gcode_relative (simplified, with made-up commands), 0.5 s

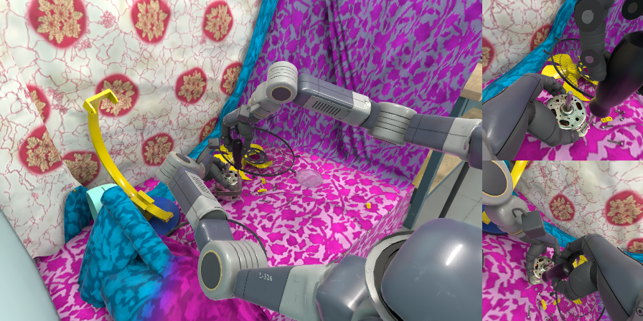R 630 -23 186, 0 0 -100, 98 20 0, 22, tips 15 28 124, 24 64 125, 6 65 125, -10 42 56, -22 42 51. L 675 -16 60, -27 -59 -76, -91 42 0, 68, tips 15 -6 125, 24 -88 126, 6 -89 126, -11 -43 56, -22 -42 51. Camera 73 441 675, 61 -52 -59, -66 -75 -2

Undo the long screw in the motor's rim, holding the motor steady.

T1 G91 G1 X-0.3 Y-0.3 Z0.0 A0.0 B0.0 C0.0 S6.3
T1 M100 (thumb) 0.0 -1.5 1.0
T1 M100 (middle) -0.6 1.1 0.0
T2 G91 G1 X0.0 Y-0.1 Z0.0 A0.0 B0.0 C0.0 S53.3
